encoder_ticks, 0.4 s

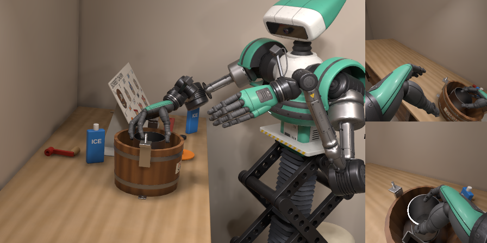R joints 56 29 -53 107 22 -68 90, 589 7 154, 28 56 -78, 94 -31 12, 77, tips 16 -3 124, 21 74 125, 4 104 126, -12 100 122, -28 86 110. L joints 26 36 17 131 54 -88 63, 490 251 302, 36 -68 -63, -90 -42 -6, 96, tips 15 12 123, 21 -106 124, 4 -106 125, -13 -107 122, -28 -104 102. Torso joints 260. Base. Camera 1179 1309 645, -45 -84 -29, -89 45 8
2685,2373,1444,3261,2295,1276,3072,77,16,-3,124,21,74,125,4,104,126,-12,100,122,-28,86,110,2349,2457,2236,3534,2667,1049,2768,96,15,12,123,21,-106,124,4,-106,125,-13,-107,122,-28,-104,102,260,0,0,2048

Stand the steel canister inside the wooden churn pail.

2685,2373,1445,3261,2297,1275,3072,89,7,-12,122,21,74,125,4,119,123,-12,113,120,-26,94,107,2350,2457,2236,3534,2667,1049,2768,96,15,12,123,21,-106,124,4,-106,125,-13,-107,122,-28,-104,102,260,0,0,2048
